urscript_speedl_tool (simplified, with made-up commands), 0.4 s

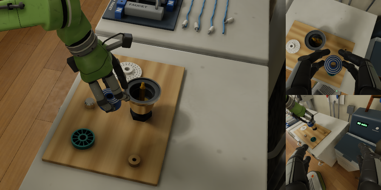R -232 539 297, 67 61 41, 45 10 -89, 126, tips 18 -74 147, 18 74 147, -18 74 147, -18 -74 147. L -26 632 628, 42 90 5, 13 0 -99, 19, tips 18 20 144, 18 -16 143, -18 -30 146, -18 31 146. Base. Camera 807, 3 71 70, 100 -5 0

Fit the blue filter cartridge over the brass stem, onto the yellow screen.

right: speedl(in_tool([0.001, 0.000, 0.001, 0.00, 0.00, 0.00]), a=5)
right: rq_move(0)
right: set_thumb([0.000, 0.000, 0.000])
right: set_index([0.000, 0.000, 0.000])
right: set_middle([0.000, 0.000, 0.000])
right: set_ring([0.000, 0.000, 0.000])
left: speedl(in_tool([0.113, -0.120, 0.064, -0.17, -0.01, 0.38]), a=5)
left: rq_move(216)
left: set_thumb([0.000, 0.000, 0.000])
left: set_index([0.000, 0.000, 0.000])
left: set_middle([0.000, 0.000, 0.000])
left: set_ring([0.000, 0.000, 0.000])
set_base([0.000, 0.000, 0.000])
